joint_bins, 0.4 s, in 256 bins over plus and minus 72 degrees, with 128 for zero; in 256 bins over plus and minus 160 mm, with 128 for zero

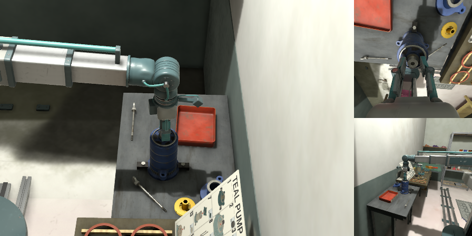R joints 0 86 125 125 0 -86 171, 758 -5 141, 0 0 -100, 15 -99 0, 34. Torso joints 706. Base. Camera 745 -977 1252, 3 68 -73, 100 0 4

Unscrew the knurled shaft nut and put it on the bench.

128 128 128 128 128 128 128 2 128 128 128 128
